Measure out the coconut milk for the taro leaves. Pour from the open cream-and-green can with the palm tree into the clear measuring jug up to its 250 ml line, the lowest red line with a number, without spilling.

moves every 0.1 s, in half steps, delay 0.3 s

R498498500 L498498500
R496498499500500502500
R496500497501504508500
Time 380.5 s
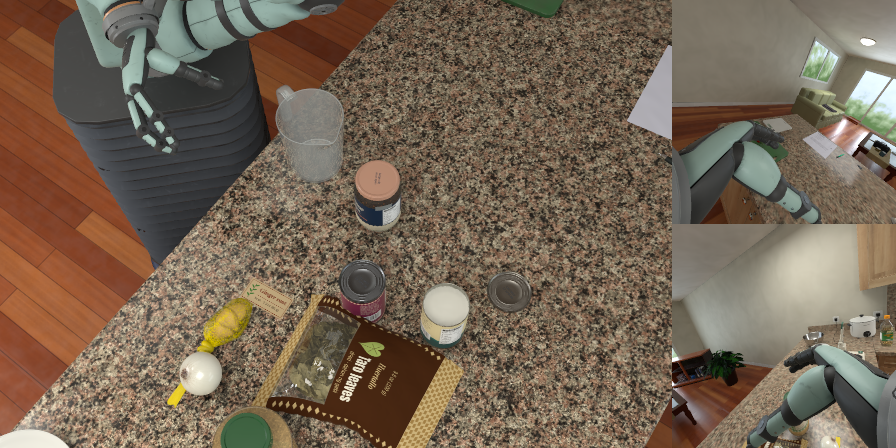C562 R452675382577548459456494410080t513490603i518589604m503590605e486689448 L484700545544546423416490447081t513510603i518411604m503411605e440707634

R497502493503508519500
R498504487504512533500e513536474
R497504483504518547500e517552462
R495504483506526560500e516564456
R491500484508532572500e513574447
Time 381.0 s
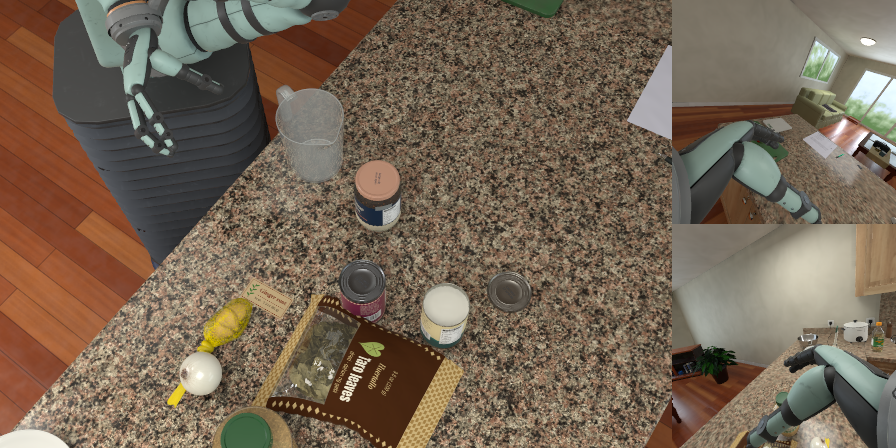C562 R452676381567560456453488413080t513490603i518589604m503590605e488693445 L484700546544546423416490447081t513510603i518411604m503411605e440707634

R490494488508540583500e506584440
R491484492506548592500e497592433 L496496499
R496472501507556601500e486596427
R510462512506566607500e470596416
R532454524503574610500e456592413
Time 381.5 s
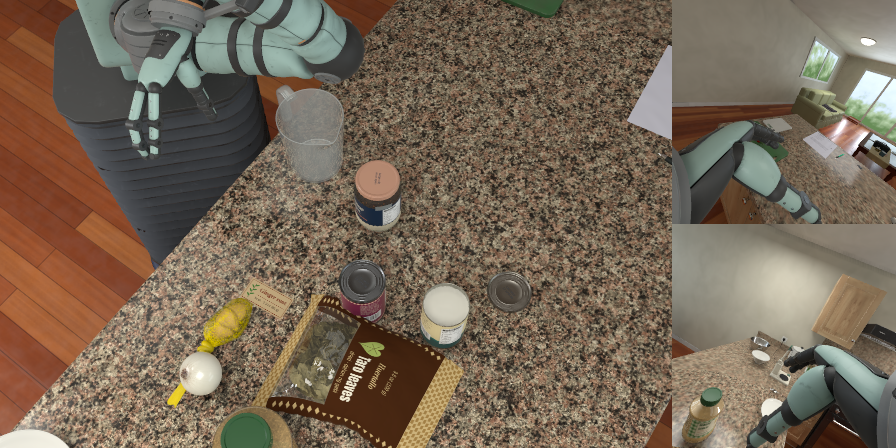C562 R448676377492587451445455429080t513490603i518589604m503590605e490714429 L484700546544546423416490447081t513510603i518411604m503411605e440707634

R560454531499582613500e442588415
R593464536492590614500e427578416
R626488534486596613500e417564419
R652522524479600612500e408550423
R665562506469600610500e405534429
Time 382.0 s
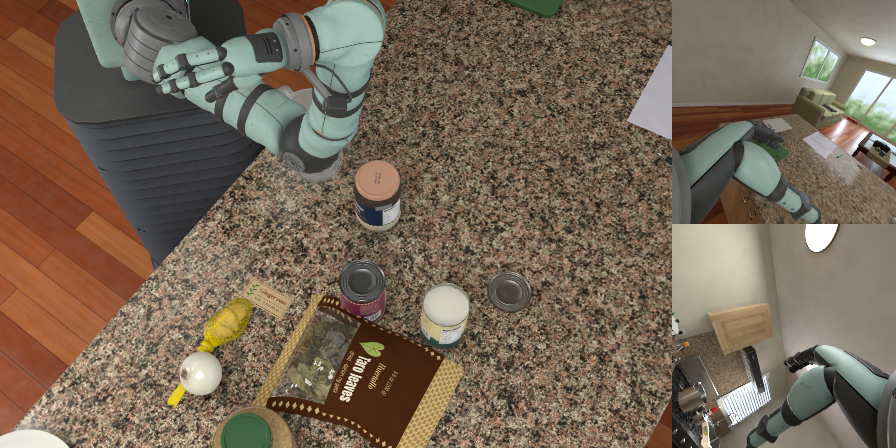C562 R459663386402522501480410460080t513490603i518589604m503590605e476738406 L484699545544546423416490447081t513510603i518411604m503411605e440706634

R666604482462598605500e403516439
R650642457454596602500
R616670431449590597500
R575684407446580590500
R535684390445572584500
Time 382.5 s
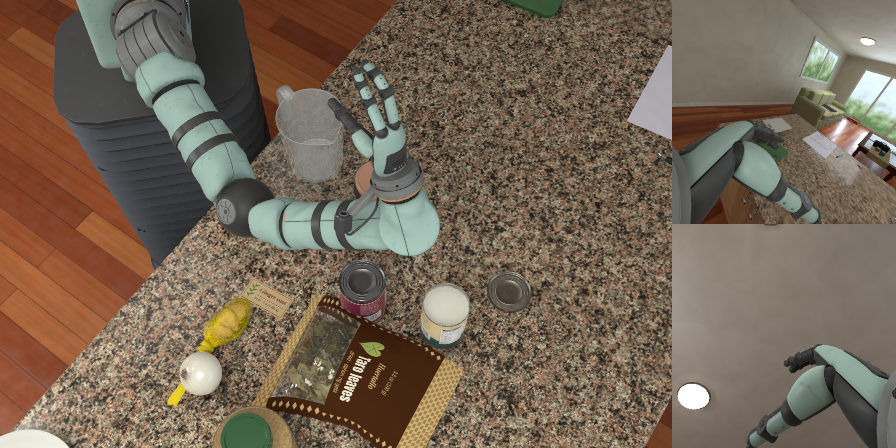C562 R506684385467456583549417475080t513490603i518589604m503590605e449746387 L484699545544546423416490447081t513510603i518411604m503411605e440707634

R496670382444562578500
R465646384447552570500
R447616393453542561500
R441588407459534550500
R444562425467526539500
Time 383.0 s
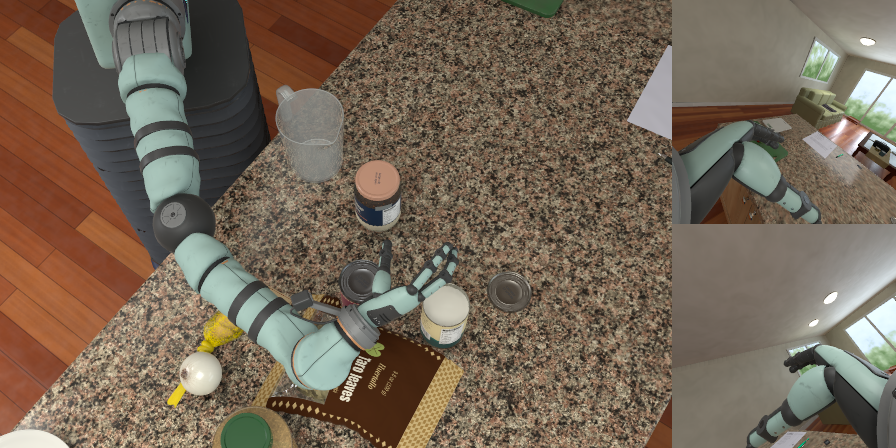C562 R514739352548517586583460461080t513490603i518589604m503590605e431738380 L484699545544546423416490447081t513510603i518411604m503411605e439707634

R452538447477518528500
R469518470487510518500
R486506489492504509500
hold
hold
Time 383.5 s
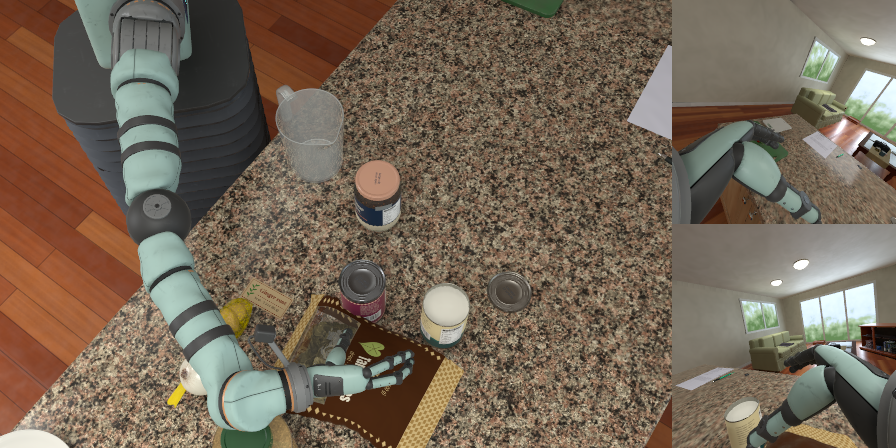C562 R502753335553550569585475453080t513490603i518589604m503590605e426732378 L484699545544546423416490447081t513510603i518411604m503411605e440707634

hold
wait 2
R508500510502500500500e498510502
R521508520504502503500e490510498
R539520531505506507500
R552530541504508511500
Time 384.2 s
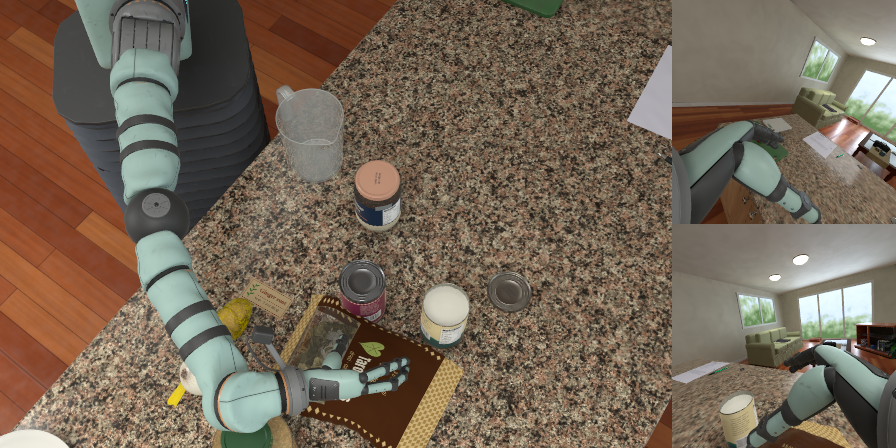C562 R504755336552551568585476453080t513490603i518589604m503590605e426732378 L484700545544546423416490447081t513510603i518411604m503411605e440707634

R555544546505510515500
R555548548507512517500
R549548545509512518500
R542548540507510517500
R534548536504508513500
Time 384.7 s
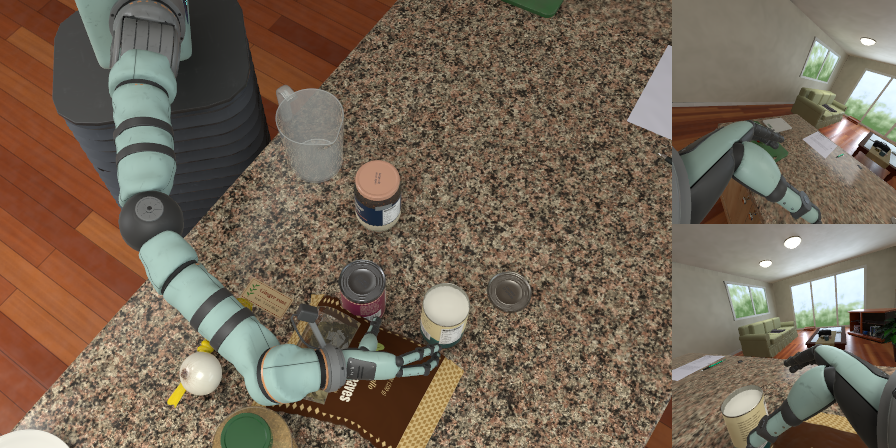C562 R517765345552553567583488445080t513490603i518589604m503590605e424733378 L484699545544546423416490447081t513510603i518411604m503411605e440707634

R529544533503506509500
R523538530
R519534530
R516526525
R513520520t500502501i500498501m500497500
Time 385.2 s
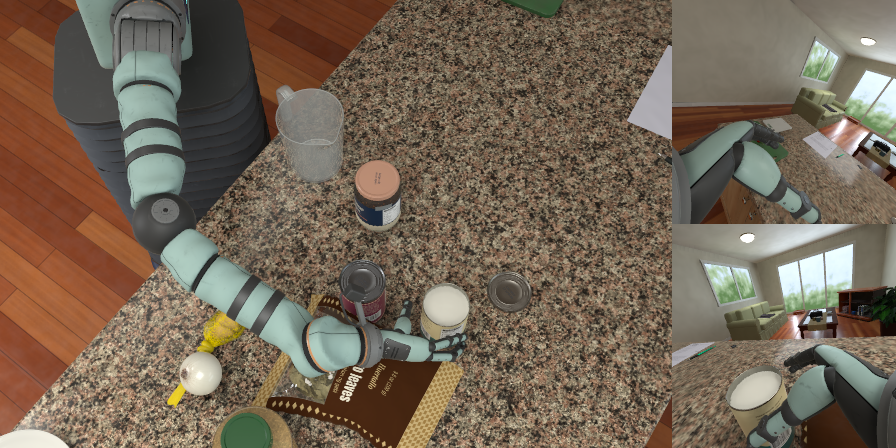C562 R527778355550555567580500440080t513490603i518589604m503590605e428737379 L484699545544546423416490447081t513510603i518411604m503411605e440707634

R507510516t500505501i500495501m500495500
R504504511m500495500
Rt500505500i500495500m500495500
Rt500504500i500495500m500495500
R498496502t500501500i500495500m500495500
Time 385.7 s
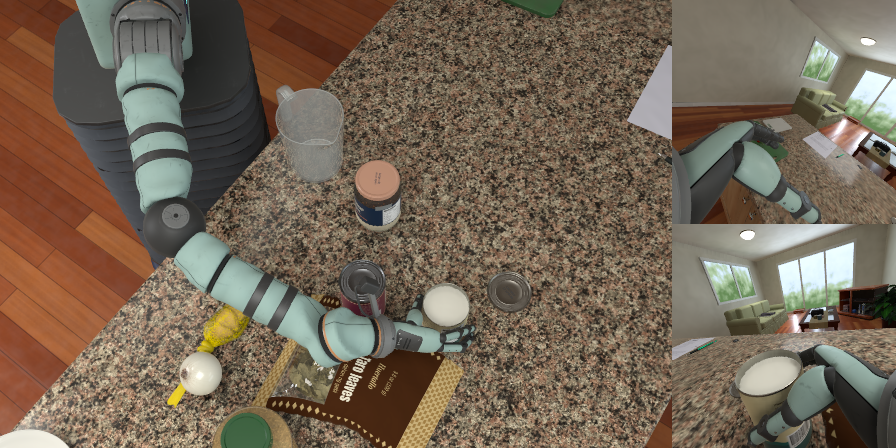C562 R531784360550555566580500440079t513494604i518584605m503585605e430741380 L484699545544546423416490447081t513510603i518411604m503411605e440707634

Rt500499500i500495500m500495500
Ri500495500m500495500
Ri500501500m500495500
Rt500503500i500499500m500499500
Rt500516502i500491501m500497500
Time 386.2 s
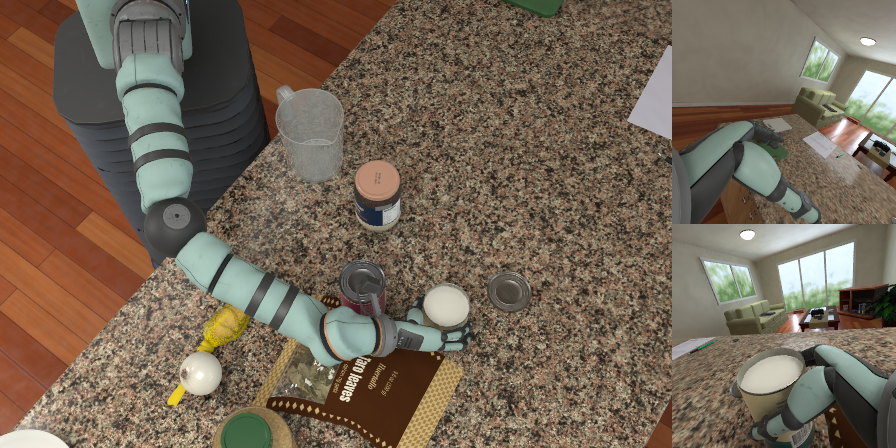C562 R532784360550555566580500440071t513495604i518578605m504579605e430741380 L484699545544546423416490447081t513510603i518411604m503411605e440707634

Rt501529501i500482500m500493500
Rt501537498i499477499m500488499
R497494504
R495492503i499476498m500487498
R495492503t502534497
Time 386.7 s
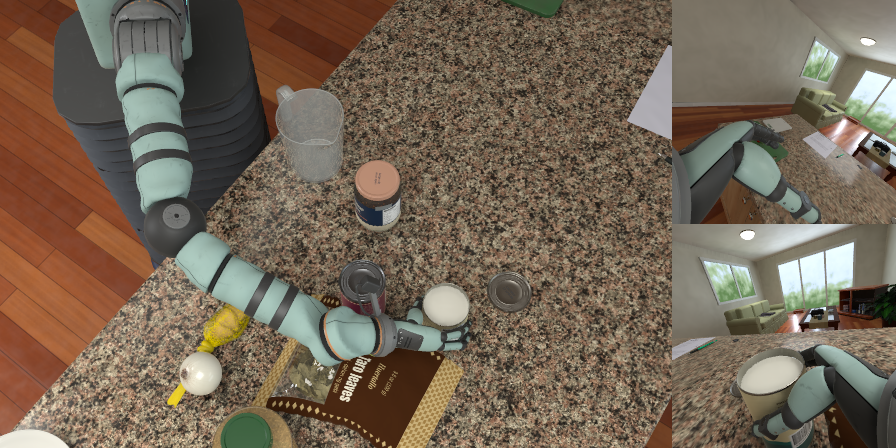C562 R531784360550555566580500440066t513499605i518577605m504578605e430741380 L484699545544546423416490447081t513510603i518411604m503411605e440707634

R495492503500500500500
hold
hold
Rt502535497m500488499
hold
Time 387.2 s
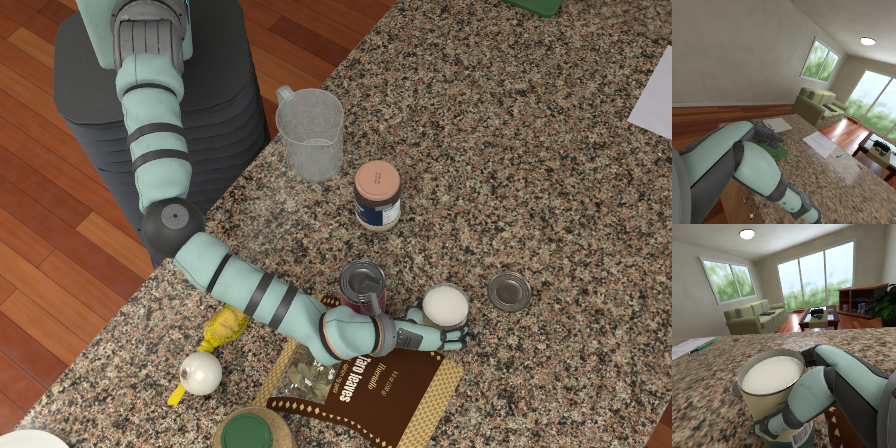C562 R531784360550555566580500440065t512499605i517577605m503577605e429740380 L484699545544546423416490447081t513510603i518411604m503411605e440707634

hold
hold
hold
hold
hold
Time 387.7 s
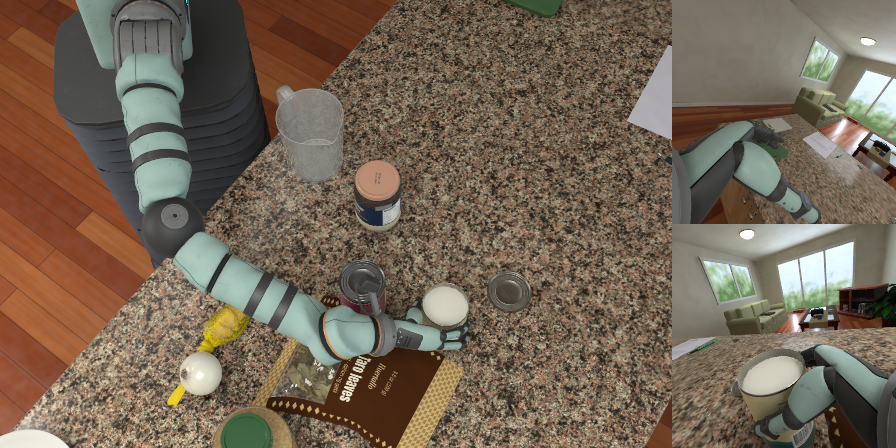C562 R531784360550555566580500440065t511499605i517577605m503578605e429740380 L484699545544546423416490447081t513510603i518411604m503411605e440707634

hold
hold
hold
R498486502
R497476504
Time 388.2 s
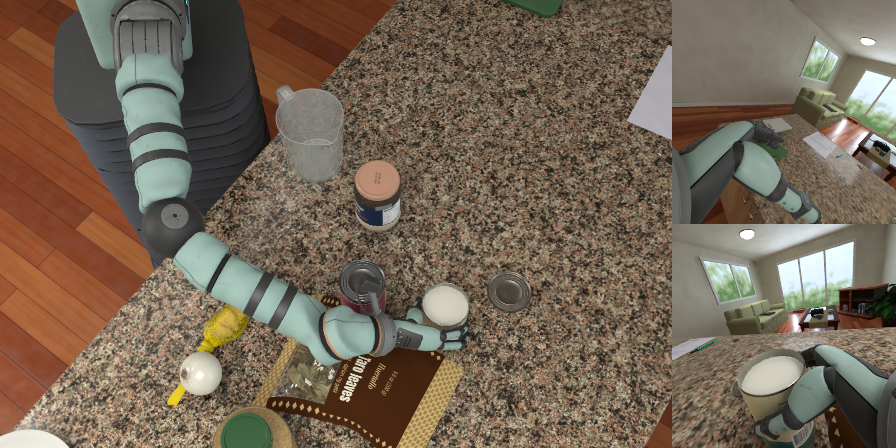C562 R531784360550555566580500440065t511499605i517577605m503578605e429740380 L484699545544546423416490447081t513510603i518411604m503411605e440707634

R495458503
R495442505
R492424511500492500500e492462497
R489412518500480500500e500458498
R485408526500472500500
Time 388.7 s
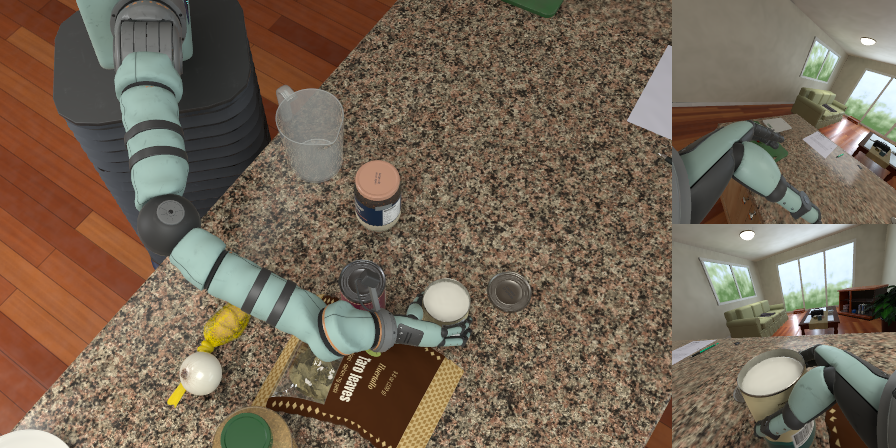C562 R531777360550555566580500440065t511499605i517577605m503578605e428734379 L484699545544546423416490447081t513510603i518411604m503411605e440707634

R482406535500466500500
R478414545500464500500
R475426552500464498500
R472436558500462498500
R469444562502462500500
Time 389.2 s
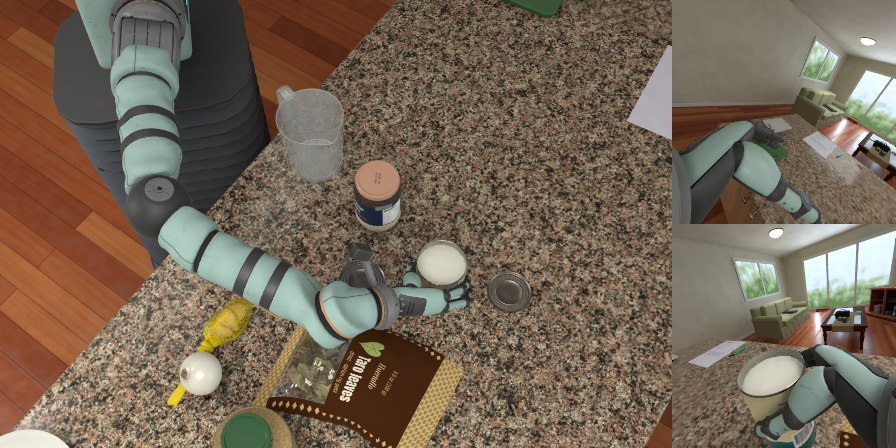C562 R527754368531556577593500463065t510499605i517577605m503578605e429721379 L484700545544546423416490447081t513510603i518411604m503411605e439707634

R466454567502462500500
R463462571500462498500
R460468576500462498500
R457472582500462500500
R457478586502462500500
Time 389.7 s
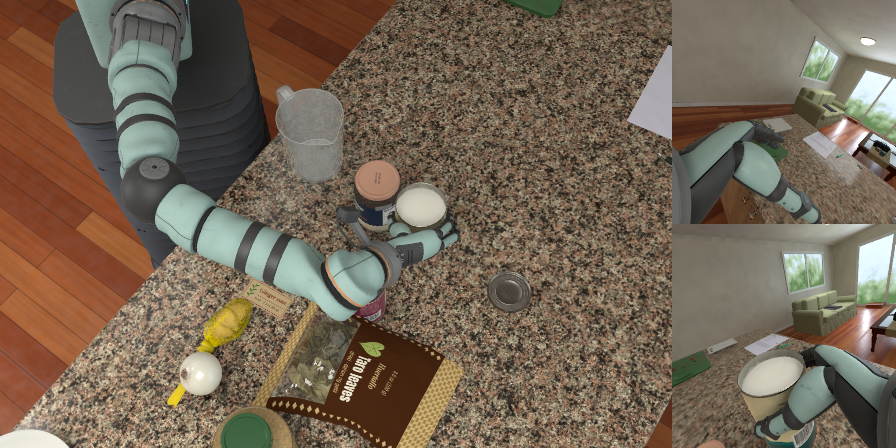C562 R519741386503556583600500497065t510499605i517577605m503578605e429714381 L484700545544546423416490447081t513510603i518411604m503411605e439707634

R454484589502462500500
R453488593500464500500
R453494595500464500500
R453500595502466500500
R453502595502470500500
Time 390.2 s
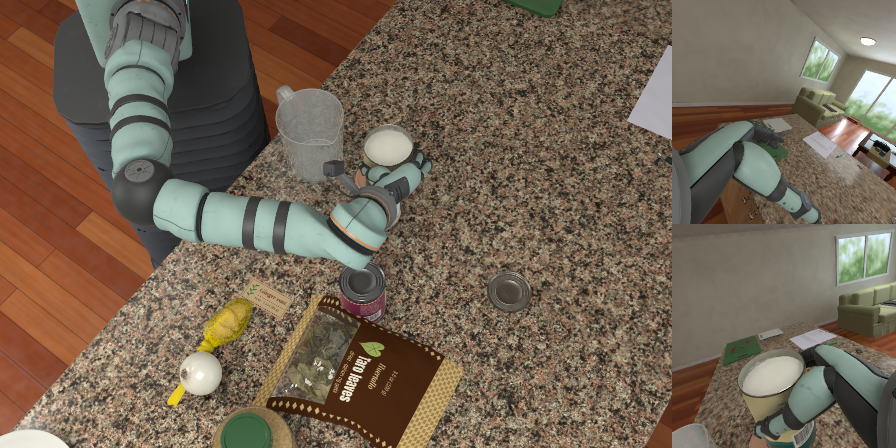C562 R508737410474556579595500532065t510499605i517577605m503578605e426715380 L484700545544546423416490447081t513510603i518411604m503411605e440707634

R454504591500472500500
R457508586500476498500
R463508575502480498500
R467506563502484500500
R473506550500490500500
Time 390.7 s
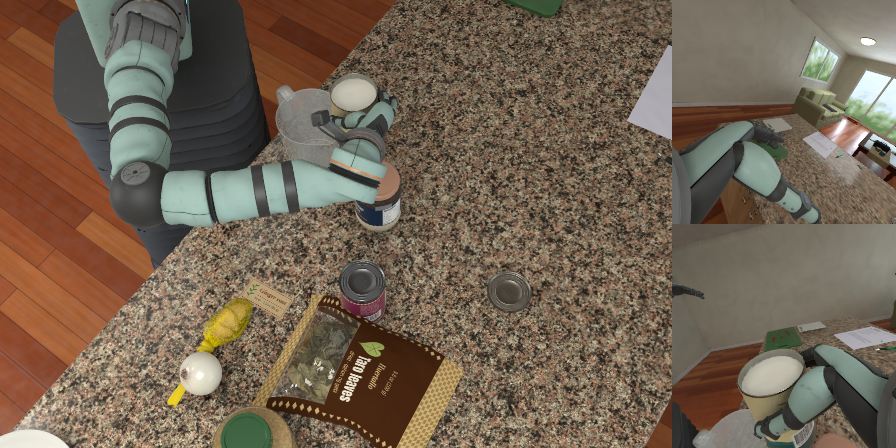C562 R496740435453556568582500557065t510499605i517577605m503578605e426716380 L484699545544546423416490447081t513510603i518411604m503411605e440707634

R479504539500492500500
R485502526
R489500516500498500500
R492496509
hold
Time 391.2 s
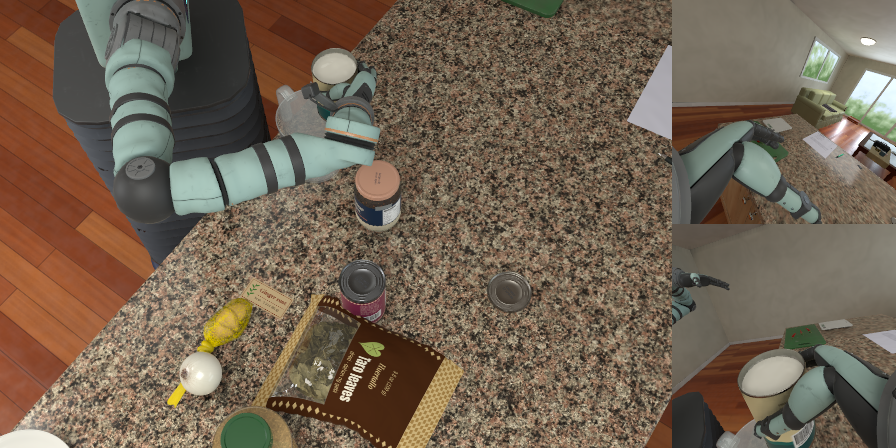C562 R489743447446555563576500565065t510499605i517577605m503578605e427714380 L484699545544546423416490447081t513510603i518411604m503411605e440707634

hold
hold
hold
hold
hold
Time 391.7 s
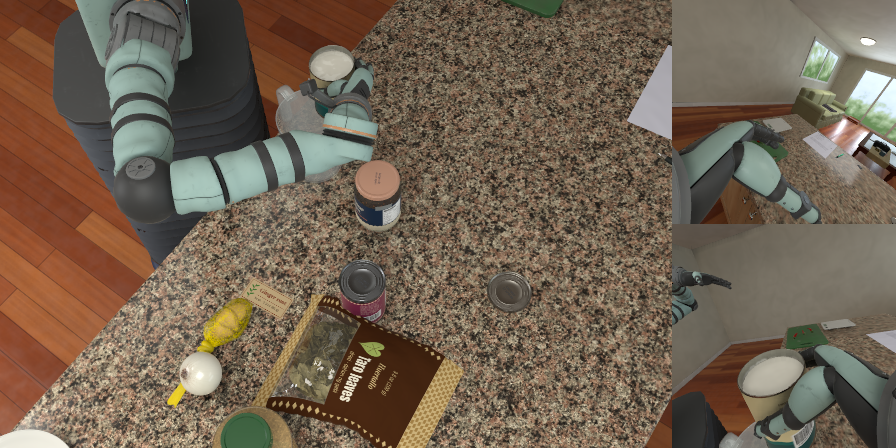C562 R489743448446555563576500565065t510499605i517577605m503578605e427714380 L484700545544546423416490447081t513510603i518411604m503411605e440707634

hold
hold
hold
R498496502501498496500
R498496502501498492500
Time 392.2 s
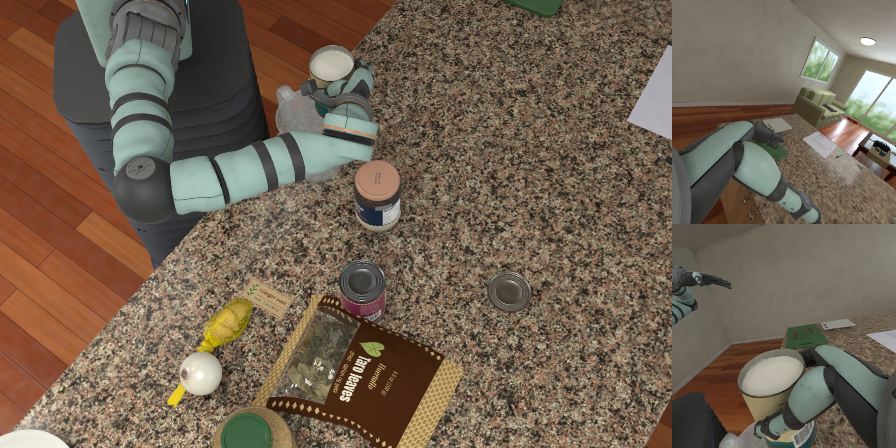C562 R489743448446555563576500565065t510499605i517577605m503578605e427714380 L484700545544546423416490447081t513510603i518411604m503411605e440707634

R498494502502500486500
R495494503503500482500
R493494503506500479500
R494492501506500475500
R496492501504500474500
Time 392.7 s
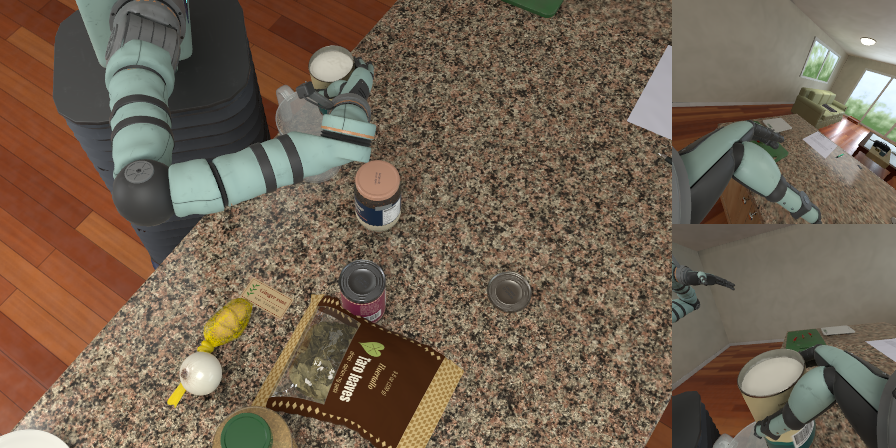C562 R489743448451559564575492566065t510499605i517577605m503578605e426717379 L484700545544546423416490447081t513510603i518411604m503411605e440707634

R496494501504500476500
R494494501504500478500
R494494501504500478500
R496494501504498478500
R496492501506498479500
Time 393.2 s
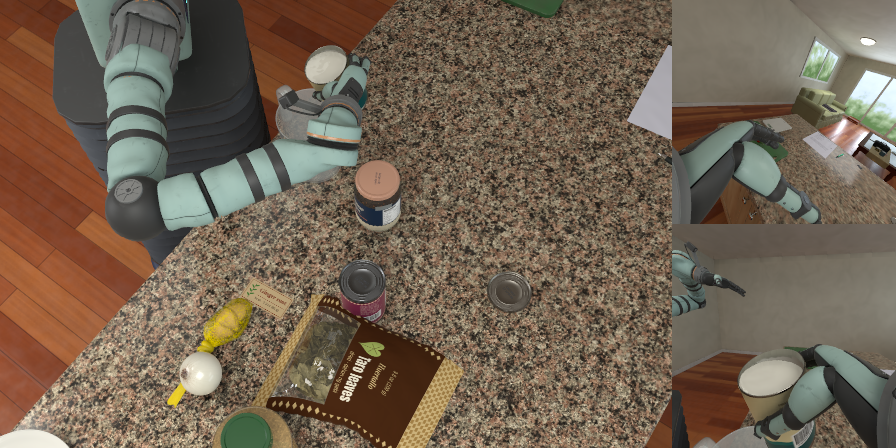C562 R489743448465566567571472565065t510499605i517577605m503578605e421724378 L484700545544546423416490447081t513510603i518411604m503411605e440707634

R496494501506500479500
R498494502504500478500
R498494502503500480500
R498496502503500480500
R496498501503500482500
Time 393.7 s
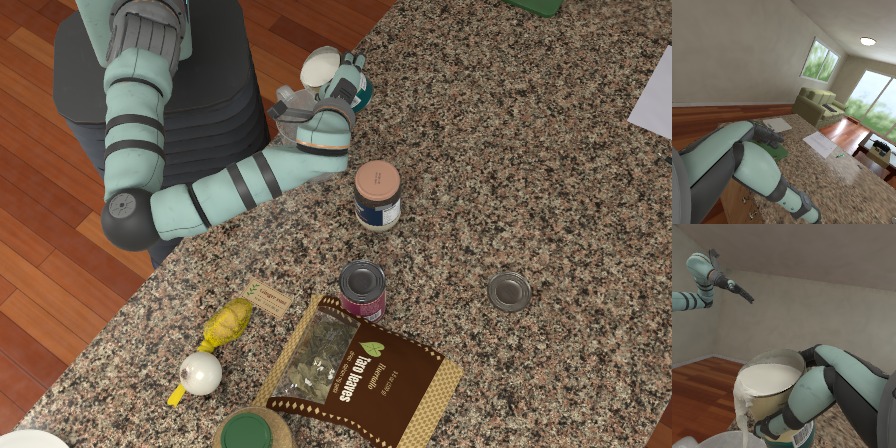C562 R489742448479569569563455564065t511499605i517577605m503578605e418731378 L484700545544546423416490447081t513510603i518411604m503411605e440707634

R496498501503500482500
R496500501503500482500
R496504501503500484500
R496506501502500486500
R498508502502500486500
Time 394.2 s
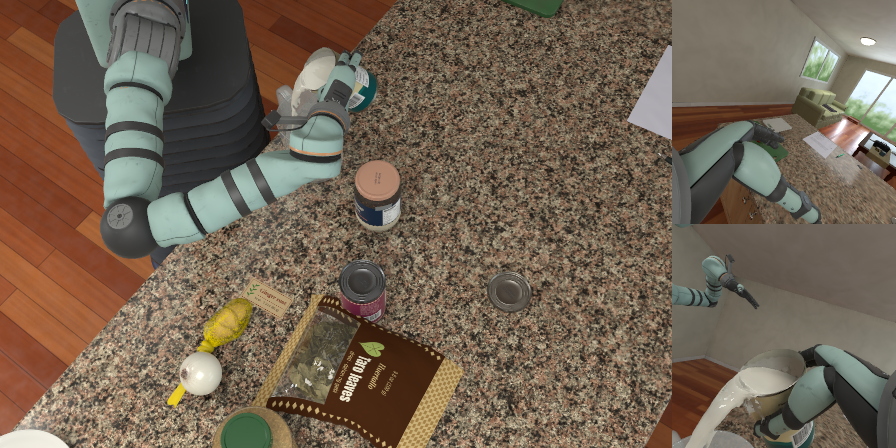C562 R489744448492569572553442562065t511499605i517577605m503578605e415738378 L484699545544546423416490447081t513510603i518411604m503411605e440707634

R498508500502500486500
R498506500502500486500
R498504502502500488500
R498502502502500488500
R498502502502500488500
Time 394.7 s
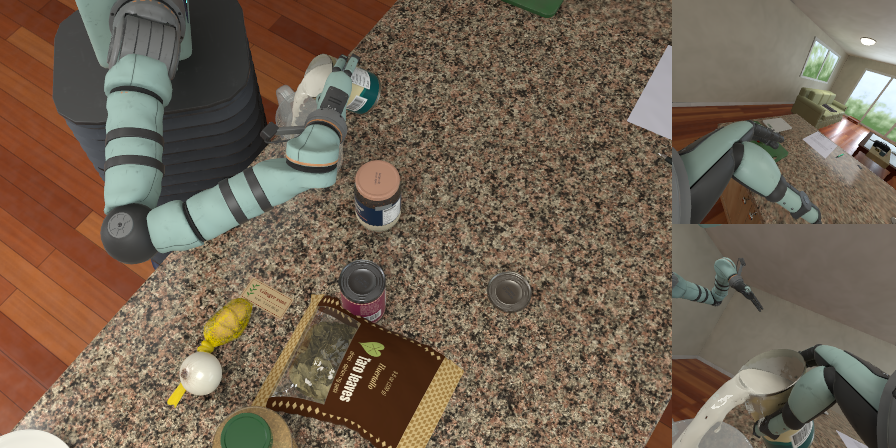C562 R490746448500568573546435560065t512499605i517577605m503578605e413744379 L484700545544546423416490447081t513510603i518411604m503411605e440707634

R498502502502500490500
R498502502502500490500
R498502502502500490500
R498500502502500490500
R498498502502500490500
